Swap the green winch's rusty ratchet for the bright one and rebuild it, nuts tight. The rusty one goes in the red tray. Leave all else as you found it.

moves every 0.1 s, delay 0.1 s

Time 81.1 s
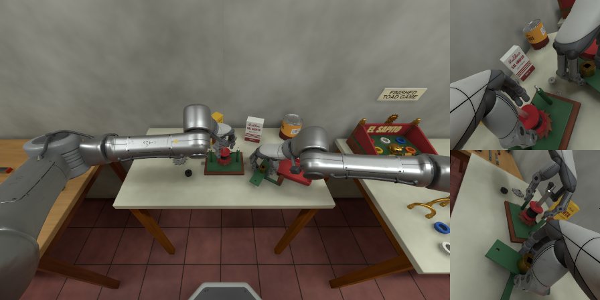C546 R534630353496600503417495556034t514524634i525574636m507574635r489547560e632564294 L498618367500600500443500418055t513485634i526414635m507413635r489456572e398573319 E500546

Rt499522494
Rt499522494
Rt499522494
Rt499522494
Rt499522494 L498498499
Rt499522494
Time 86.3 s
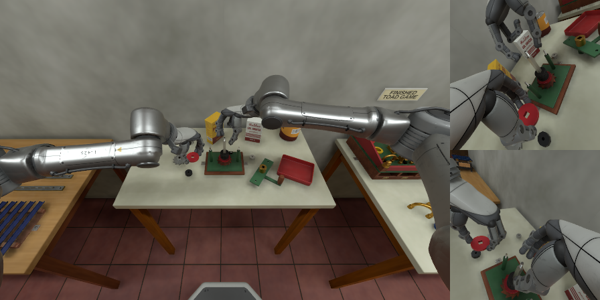C546 R498605368473594479440501580041t514522634i526579636m507580635r489543572e607561318 L466618355500600500442500418039t514477634i526423636m507421635r488454560e369570297 E500546

R501528498 L492526495t502477494e496511490
R501523499 L497517498t502477494
R501521499 L499511499t502477494
R501516498 Lt502477494
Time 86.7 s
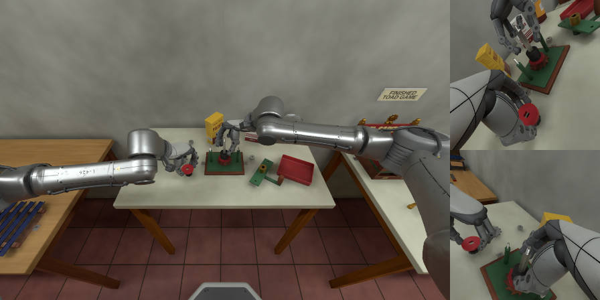C546 R498617369470593478442501582041t514522634i526579636m507580635r489543572e607569317 L462629353500600500442500418039t514477634i526423636m507421635r488454560e367574294 E500546

R501511498 L501500499t502477494
R501505499 Lt502477494
Lt502477494
Lt502477494
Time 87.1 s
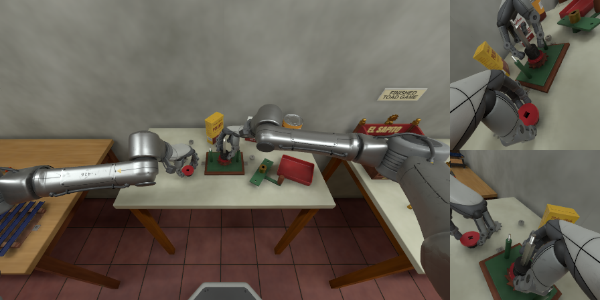C546 R498621368469593478442501582041t514522634i526579636m507580635r489543572e606571316 L462630353500600500442499418039t514477634i526423636m507421635r488454560e368575294 E500546

R500499499 Lt502477494
Lt502477494
Lt502477494
R501499499 Lt502477494
R502499499 L501499499t502477494
Lt502477494
Lt502477494i498512497
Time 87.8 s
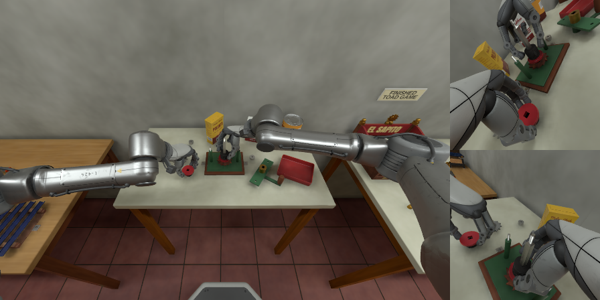C546 R498621368470593478442500582041t514522634i526579636m507580635r489543572e607571316 L462630353500600500442499418039t514477634i526423636m507421635r488454560e368575294 E500546

Lt502477494
Lt502477494
Rt501504500i500495500m500497500 L501500499t502477494
R500500499501500500500t501506500i500494500m500495500 L500504499501500500500t502477494
Ri500494500m500495500 L500505498t502477494
R500500499t501505500i500493500m500495500 Lt502477494
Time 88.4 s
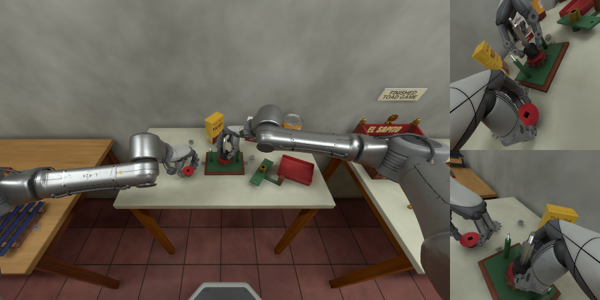C546 R498622368470593479442500582032t515527634i526574636m507575635r489543572e607572316 L462632353500600500442500418039t514477634i526423635m507421635r488454560e368576293 E500546

Rt500499500i500493500m500495500 L500500499t502477494
Rt500499500i500493500m500495500 Lt502477494
Ri500499499m500495500 Lt502477494
Rm500495500 Lt502477494
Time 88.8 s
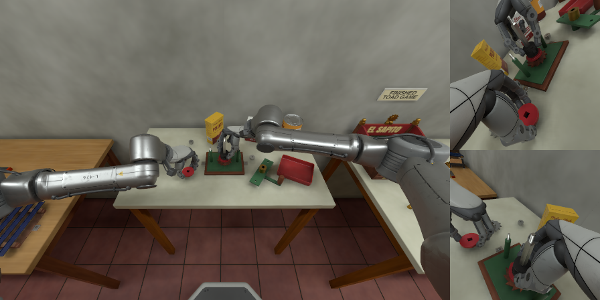C546 R498622369470593479442500582028t514526635i526569636m507570636r489543572e607572316 L462632353500600500442500418039t514477634i526423635m507421635r488454560e368576293 E500546

Rt501507498i499494498m500498499r500500499 L501498499t502477494
Rt501515497i498489498m500495498r500500497 Lt502477494
Rt502518495i498488497m500493496 Lt502477494
Rt501517496r500500497 Lt502477494
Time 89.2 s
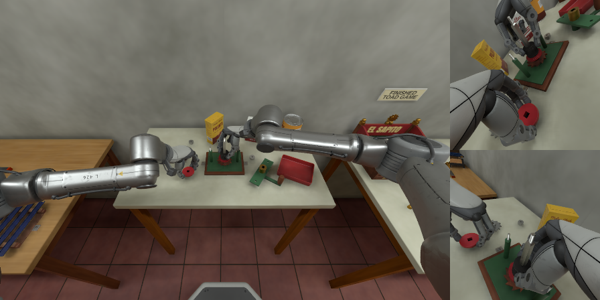C546 R498622369470593479442500582025t515528634i526568636m507569635r489544569e607572316 L462632353500600500442500418039t514477634i526423635m507421635r488454560e368576293 E500546

Rt501517496r500500497 Lt501477494
R501499499t501517496r500500497 Lt501477494
Rt501517496r500500497 Lt501477494
R501496499t501517496r500501497 L500499499t501488498i499506499m500505499
R501491499t501517496r500501497 L500500499t500499500i500501500m500501500
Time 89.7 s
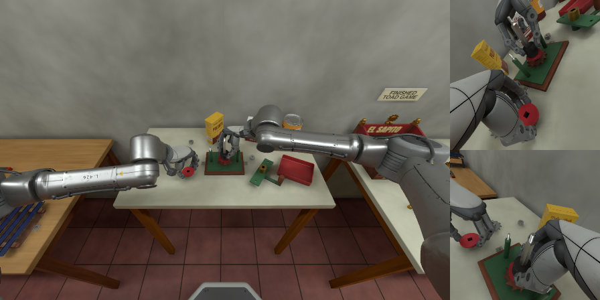C546 R498622369470593478442500582025t515528634i526568636m507569635r489544565e607571316 L462632353500600500442500418039t514477634i526423635m507421635r488454560e368576293 E500546

R501482499t501518495i498488496m499493497r500501497 Lt500501500i500499500m500499500
R501473498t501520495m499492497
R501463498t502522494i498486496m499491497r500501498e501477506 Lt500500499i500499500m500499500
R501456499t502523493m500490496e501470507 Li500499500m500499500
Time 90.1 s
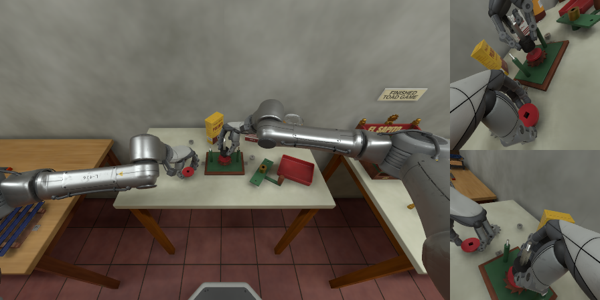C546 R498614368469593479442500582025t515528634i526569636m506569635r489545562e608565317 L462632353500600500442500418043t514479634i526421636m507420635r488454560e368577293 E500546

R501454499t501523493i498485495r500501499e501470506 Lt499504500i500495500m500495500r500500501
R501457499t501523493r500501499e500473505 Lt499507501i500492500m500492500r500502505
R508465501500502500500t501523493e504478501 L501497499t499505501m500495500r501503507
R522475505500505500500t501523493e514484493 L501492499t500502500i500497500r501503507
